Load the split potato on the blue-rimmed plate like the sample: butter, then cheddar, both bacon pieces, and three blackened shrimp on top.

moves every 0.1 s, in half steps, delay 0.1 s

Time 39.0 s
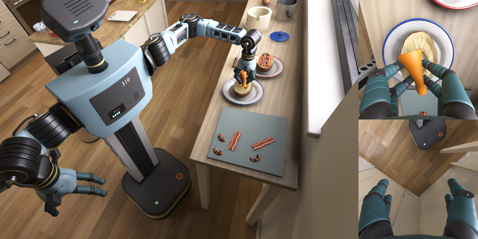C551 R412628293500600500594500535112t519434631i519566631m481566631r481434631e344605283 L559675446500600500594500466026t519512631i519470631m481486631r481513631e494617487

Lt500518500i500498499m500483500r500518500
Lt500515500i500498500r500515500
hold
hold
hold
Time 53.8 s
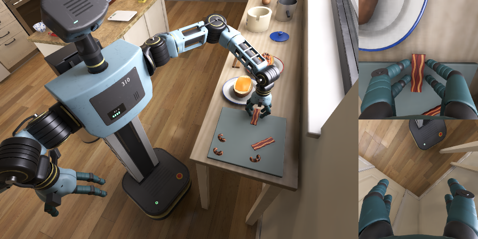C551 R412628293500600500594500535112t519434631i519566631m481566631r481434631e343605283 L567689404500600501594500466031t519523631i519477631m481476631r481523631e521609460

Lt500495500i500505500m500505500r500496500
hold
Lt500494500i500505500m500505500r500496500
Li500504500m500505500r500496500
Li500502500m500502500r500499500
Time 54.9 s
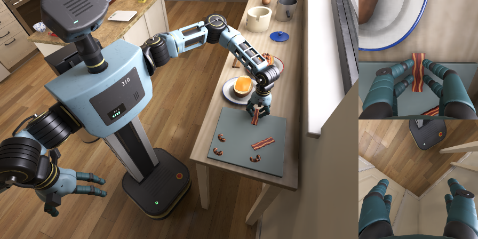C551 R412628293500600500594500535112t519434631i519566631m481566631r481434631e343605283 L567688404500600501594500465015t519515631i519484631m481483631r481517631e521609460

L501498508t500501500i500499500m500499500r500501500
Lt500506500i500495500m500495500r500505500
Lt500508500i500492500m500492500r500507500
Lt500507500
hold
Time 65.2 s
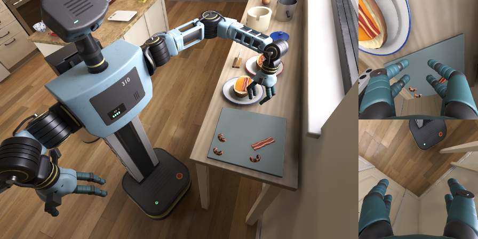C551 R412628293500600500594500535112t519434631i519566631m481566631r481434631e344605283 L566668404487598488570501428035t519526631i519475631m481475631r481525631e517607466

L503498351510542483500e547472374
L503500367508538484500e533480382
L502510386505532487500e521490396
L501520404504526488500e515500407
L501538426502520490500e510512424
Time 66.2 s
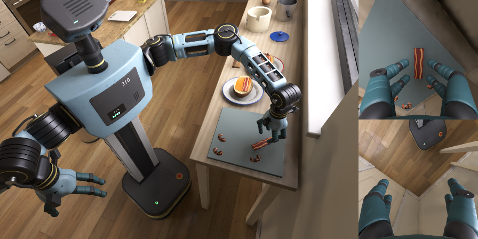C551 R412628293500600500594500535112t519434631i519566631m481566631r481434631e343605283 L568678364500600500537500407035t519526631i519475631m481475631r481525631e529605428

L501502502500500500500
hold
hold
hold
L499506503
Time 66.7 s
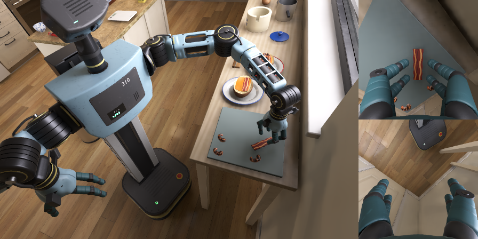C551 R412628293500600500594500535112t519434631i519566631m481566631r481434631e343605283 L568678364500600500537500407035t519526631i519475631m481475631r481525631e529605427

L499514503
L500530504
L500542504
L499544503
L499538503
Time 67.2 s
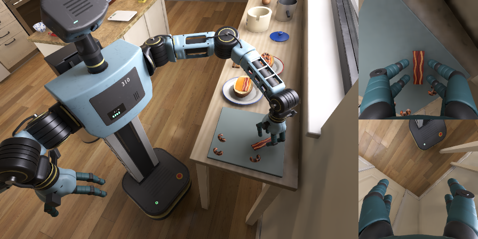C551 R412628293500600500594500535112t519434631i519566631m481566631r481434631e343605283 L569684365499600500537501407035t519526631i519475631m481475631r481525631e529607427

L499526503
L499516503
L498508501
hold
hold
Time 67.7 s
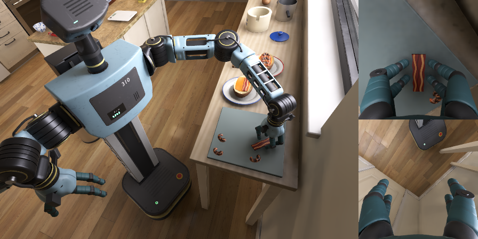C551 R412628293500600500594500535112t519434631i519566631m481566631r481434631e343605283 L569688365500600500537500407035t519526631i519475631m481475631r481525631e529610426

Lt500496500i500505500m500505500r500495500
hold
Lt500496500m500505500
Lt500496500i500505500m500505500r500495500
Lt500496500m500504500r500495500
Lt500496500i500504500m500503500
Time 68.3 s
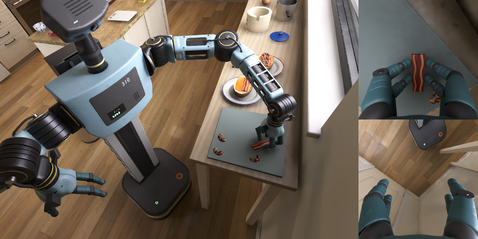C551 R412628293500600500594500535112t519434631i519566631m481566631r481434631e343605283 L569689364500600500537500407025t519521631i519480631m481480631r481520631e529610426

Lt500499500i500501500r500499500
Lt500498500i500501500r500499500
L499498503t500499500i500501500m500502500r500498500
L502498510500496500500
L505498517500490500500i500502500
L511500532500480500500
L517500547500470500500m500502500r500498500
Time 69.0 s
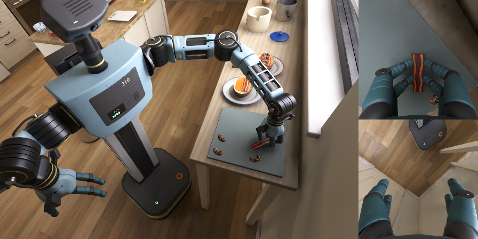C551 R412628293500600500594500535112t519434631i519566631m481566631r481434631e343605283 L569688366500600500541500409017t519517631i519484631m481484631r481516631e529610427

L522500558500462500500t500499500
L524500564500458500500
L524500564500458500500i500501500
L525500565500458500500
L524500564500458500500
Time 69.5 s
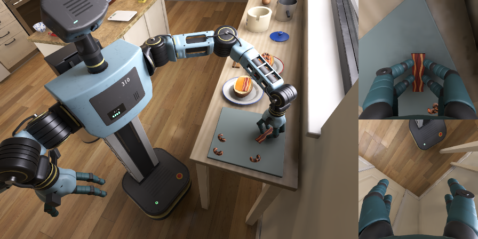C551 R412628293500600500594500535112t519434631i519566631m481566631r481434631e343605283 L574688377499600500562500422016t519516631i519484631m481485631r481515631e529610434

L523500564502456499500
L523498564502456499500
L523498566502458499500
L524500564500460500500
L522500558500462500500
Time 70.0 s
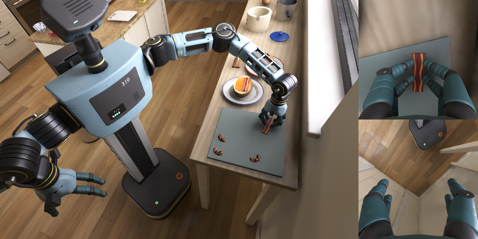C551 R412628293500600500594500535112t519434631i519566631m481566631r481434631e343605283 L579688391500600500584500446015t519516631i519485631m481485631r481515631e528610442

L517500547500468500500
L512500534500478500500
L506500519500488500500t500501500i500498500m500498500r500502500
Lt500505500i500494500m500494500r500506500
Lt500507500i500492500m500492500r500508500
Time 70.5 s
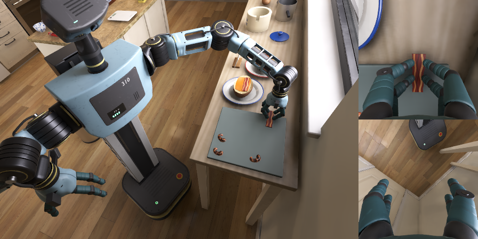C551 R412628293500600500594500535112t519434631i519566631m481566631r481434631e343605283 L583688400499600500594500465015t519516631i519485631m481485631r481515631e527610446

Lm500493500r500507500
L498498501
hold
hold
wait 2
L498498501494500500500
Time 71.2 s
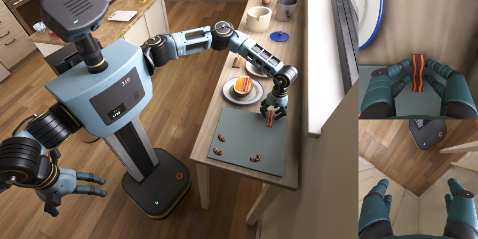C551 R412628293500600500594500535112t519434631i519566631m481566631r481434631e343605283 L583689400499600500594501465030t519523631i519477631m481476631r481523631e527610447

L499500503486500504500
L500500504475500508500
L500500506467500514500
L499500507463500515500
L500500506460500514500
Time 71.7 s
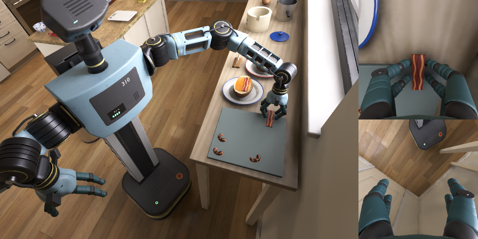C551 R412628293500600500594500535112t519434631i519566631m481566631r481434631e343605283 L583689400495599488594500465030t519523631i519477631m481476631r481523631e526611449

L500500504466500512500
L500500504473500509500
L499500503484500504500
hold
hold
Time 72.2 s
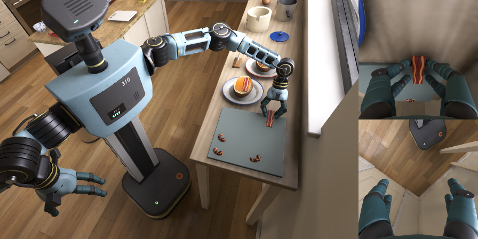C551 R412628293500600500594500535112t519434631i519566631m481566631r481434631e343605283 L583689401487593465594500465030t519523631i519477631m481476631r481523631e525614452

Lt500496500i500505500m500505500r500495500
hold
Lt500496500m500505500
Lt500499500
L498496501t500499500r500498500
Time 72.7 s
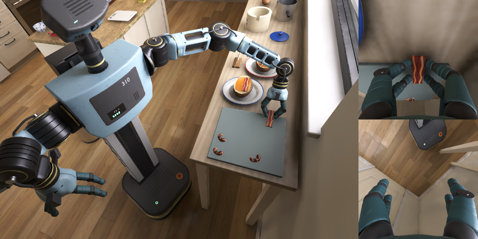C551 R412628293500600500594500535112t519434631i519566631m481566631r481434631e343605283 L583689401487593465594500465023t519520631i519481631m481481631r481519631e525614452

L498492501t500499500i500502500
L497486499m500501500
L496474495m500501499r500499499
L494462492i500502499m500502499
L492446486t500498500r500499500
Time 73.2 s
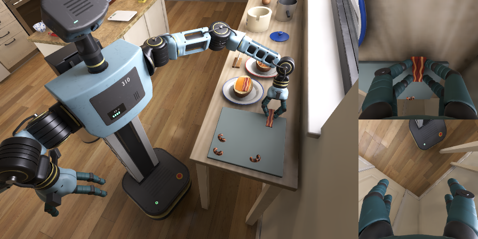C551 R412628293500600500594500535112t519434631i519566631m481566631r481434631e343605283 L583686400487593465594500465022t519519631i519482631m481483631r481517631e524613453

L490434480e500474506
L487426473
L483424466r500499500
L483424459
L482428458
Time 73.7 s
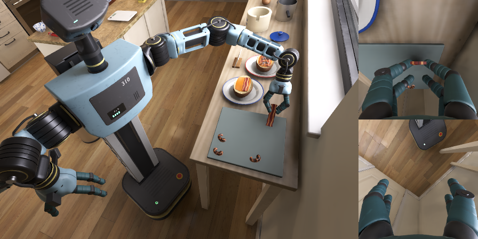C551 R412628293500600500594500535112t519434631i519566631m481566631r481434631e343605283 L581674396487593465594500465020t519518631i519482631m481484630r481516631e524609454

L485440463
L487458473
L491476484
hold
hold
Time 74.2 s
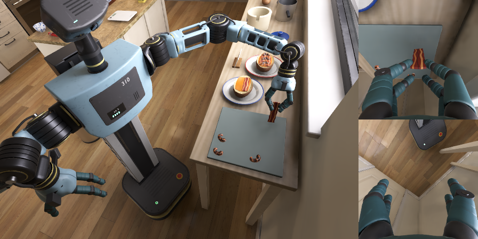C551 R412628293500600500594500535112t519434631i519566631m481566631r481434631e343605283 L579662388487593465594500465020t519518631i519482631m481484630r481516631e524606453

hold
Li500501500
hold
hold
hold
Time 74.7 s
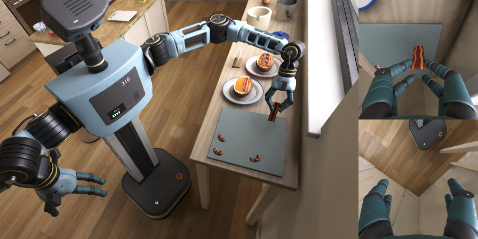C551 R412628293500600500594500535112t519434631i519566631m481566631r481434631e343605283 L579662388487593465594500465020t519518631i519482631m481484630r481516631e524606453

L494490507
L489478511
L482458520
L475444532
L467442546
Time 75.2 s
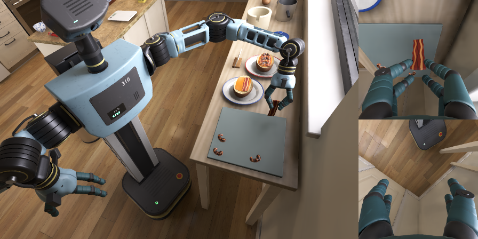C551 R412628293500600500594500535112t519434631i519566631m481566631r481434631e343605283 L577658390487593465594500465020t519518631i519482631m481484630r481516631e522605457

L457450559
L448468572
L441482583
L433494593
L428498597
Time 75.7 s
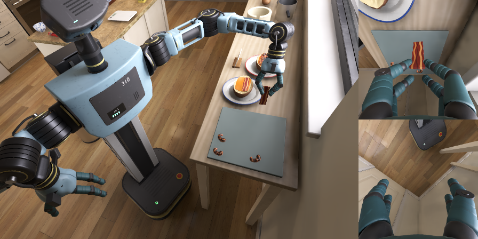C551 R412628293500600500594500535112t519434631i519566631m481566631r481434631e343605283 L567650404488593465594499466020t519518631i519482631m481484630r481516631e512607473

L429500595e427536569
L435498588e431538557
L445500575501500502500
L455502562
L463512550
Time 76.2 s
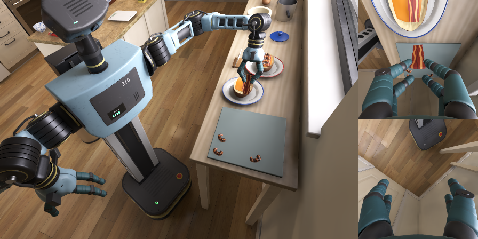C551 R412628293500600500594500535112t519434631i519566631m481566631r481434631e344605282 L555649421488593465594499466020t519518631i519482631m481484630r481516631e500613484

L471518538
L480522524
L488520514
hold
L497506503
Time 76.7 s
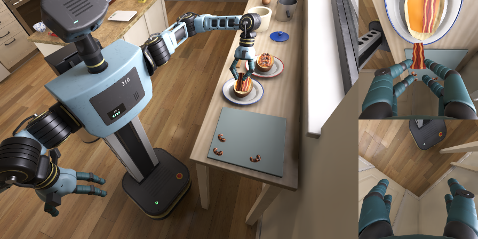C551 R412628293500600500594500535112t519434631i519566631m481566631r481434631e344605282 L549653429487593465594500466020t519518631i519482631m481484630r481516631e492616488

hold
hold
hold
hold
hold
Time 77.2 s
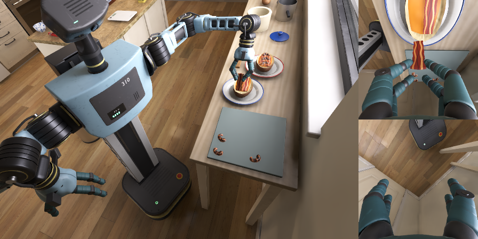C551 R412628293500600500594500535112t519434631i519566631m481566631r481434631e344605283 L549654429487593465594500466020t519518631i519482631m481484630r481516631e492616488

hold
hold
L498504501
L500510504
L502516514
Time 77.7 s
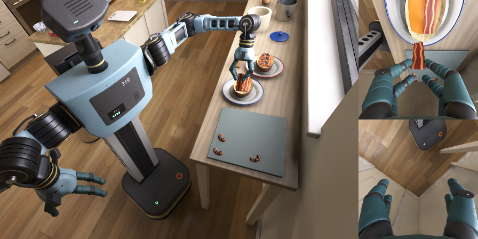C551 R412628293500600500594500535112t519434631i519566631m481566631r481434631e344605283 L549654429487593465594500466020t519518631i519482631m481484630r481516631e492616488

L506520524
L511520537
L516518550e491508504
L518516558e491508504
L518516560e494506502
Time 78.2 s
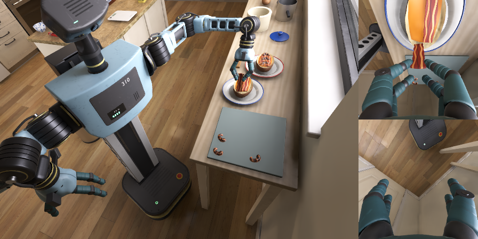C551 R412628293500600500594500535112t519434631i519566631m481566631r481434631e344605283 L551658435487593465594500466020t519518631i519482631m481484630r481516631e491617489

L519522557e496502502
L518528553e500502500
L516536548e500502500
L513544542e502502499
L511550537e502500499
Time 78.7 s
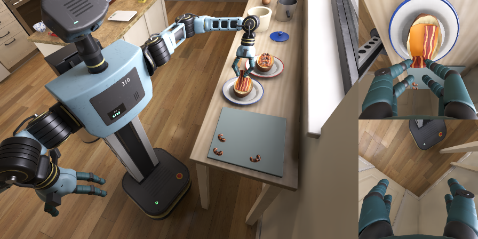C551 R412628293500600500594500535112t519434631i519566631m481566631r481434631e344605282 L555664447487593465594500466020t519518631i519482631m481484630r481516631e490618489

L508552529e502500499
L505546522e504502498
L502534514e504504498
L500520506t500501500i500499500m500498501r500502500
Lt500504500i500497500m500495501r500505500
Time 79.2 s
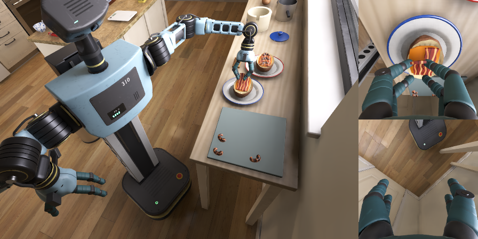C551 R412628293500600500594500535112t519434631i519566631m481566631r481434631e344605283 L557674453487593465594500466020t519518631i519482631m481484630r481516631e490618489

Lt500505500i500495500m500493501r500507500
Lt500504500r500506500
L498498501i500497500
hold
hold
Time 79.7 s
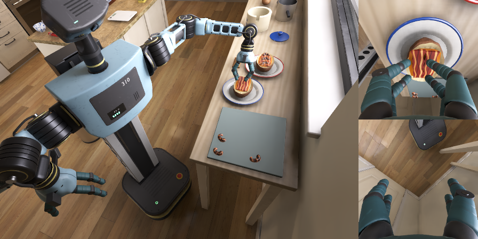C551 R412628293500600500594500535112t519434631i519566631m481566631r481434631e344605282 L557675453487593465594500466030t519523631i519477631m481477631r481523631e490618489

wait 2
L497488499t500502500i500498500m500497500r500502500
L498478494500502500500
L496462484500506500500i500498500m500498500
L495456472502510499500
L493462453504514498500
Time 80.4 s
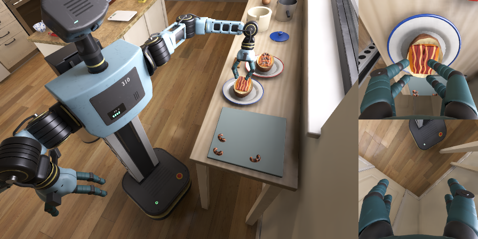C551 R412628293500600500594500535112t519434631i519566631m481566631r481434631e344605282 L557670451486593466593500463034t519525631i519475631m481474631r481525631e491618489

L491476437504520498500
L489488418504526498500
L489494401506530498500
L487498382505536496500
L486498367507542495500
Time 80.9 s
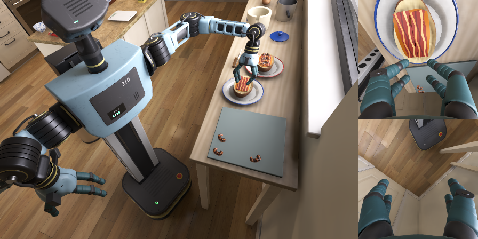C551 R412628293500600500594500535112t519434631i519566631m481566631r481434631e344605282 L556667436483594472586500448034t519525631i519475631m481474631r481525631e496615486

L481498352507548495500
L481498341506550493500
L481498335505552491500e586466401
L479498331505552491500e583462387
L479498331504554490500e578460370
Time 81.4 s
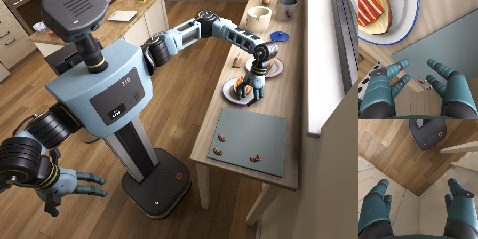C551 R412628293500600500594500535112t519434631i519566631m481566631r481434631e344605282 L553667403478596484561501421035t519525631i519475631m481474631r481525631e513609472

L480498333502554490500e565462360
L480498339502552488500e552472355
L481496345502548488500
L483498360501544491500
L485500376499538492500
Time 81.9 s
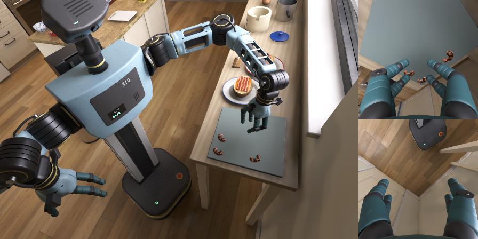C551 R412628293500600500594500535112t519434631i519566631m481566631r481434631e344605283 L549667368481598496527501404035t519525631i519475631m481474631r481525631e527602442

L486510395497532493500
L490522413497528493500
L492538434498522494500
L496548450498516494500
L498546468498510496500
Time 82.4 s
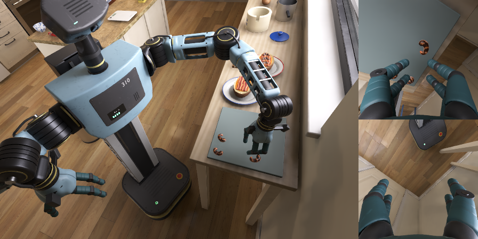C551 R412628293500600500594500535112t519434631i519566631m481566631r481434631e343605283 L547672348485599500505501400035t519525631i519475631m481474631r481525631e528603420

L499534483
hold
L498506501
hold
hold
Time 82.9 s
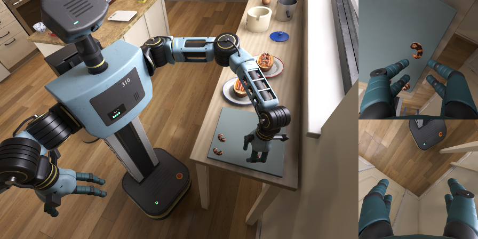C551 R412628293500600500594500535112t519434631i519566631m481566631r481434631e343605283 L547678344486599500502500400035t519525631i519475631m481474631r481525631e528606414

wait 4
L502500504
hold
hold
L499498503
hold
hold
L500506500500496500500
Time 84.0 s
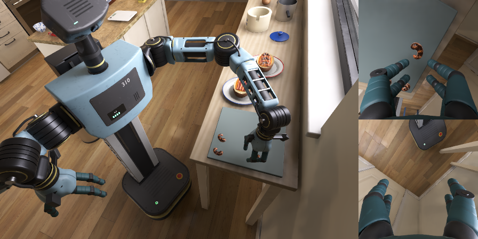C551 R412628293500600500594500535112t519434631i519566631m481566631r481434631e343605283 L547678344486599500502500400035t519525631i519475631m481474631r481525631e528606414

L504514498500490500500
L507528495500482500500
L508538494500476500500
L507544495500478500500
L506540498500482500500
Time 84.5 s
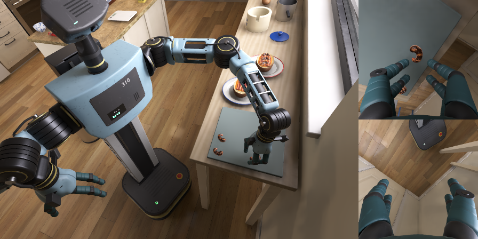C551 R412628293500600500594500535112t519434631i519566631m481566631r481434631e343605283 L548682343486599499511500401035t519525631i519475631m481474631r481525631e527608413

L502530499
L500520500
L498510501499498498500
L499504503
Lt500501500
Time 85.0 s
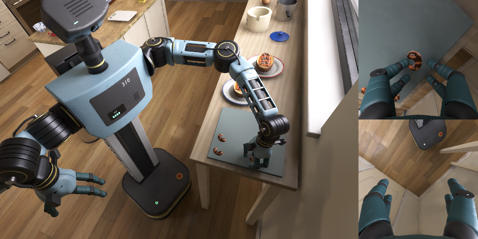C551 R412628293500600500594500535112t519434631i519566631m481566631r481434631e343605283 L549688342486599498519500402034t519525631i519475631m481474631r481525631e527611411

Lt500494500i500506500m500507500r500494500
Lt500488500i500512500m500513500r500488500
Lt500488500i500512500m500513500r500488500
Lt500498499i500502499m500503499r500498499
Lt500497499i500505499m500506498r500495499
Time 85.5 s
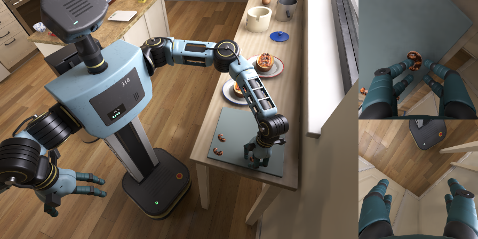C551 R412628293500600500594500535112t519434631i519566631m481566631r481434631e343605283 L549688342487599497519500402016t519516631i519483631m481484632r481516631e527611411

Lt500497499i500505499m500505498r500495499
L499500503r500495499
L499496503
L499492503i500503499
L499482503
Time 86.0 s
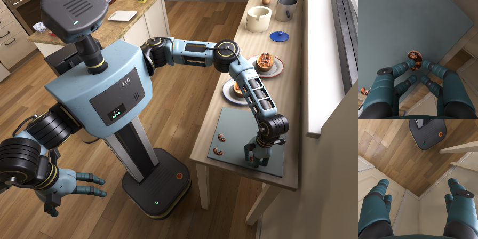C551 R412628293500600500594500535112t519434631i519566631m481566631r481434631e343605283 L549688343487599498519500402011t519514631i519486631m481490630r481511630e527611411

L499474503
L499462503
L499452503
L499446503e500472504
L498444501e499470503
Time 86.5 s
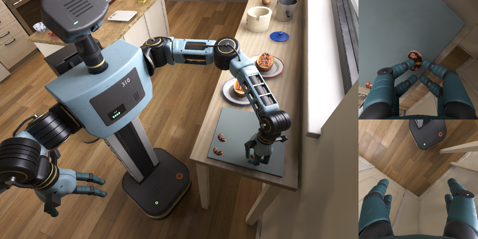C551 R412628293500600500594500535112t519434631i519566631m481566631r481434631e343605283 L549682343486599498519500402011t519514631i519487631m481490630r481511630e527609413

L498454501
L499468503
L499482503
hold
hold
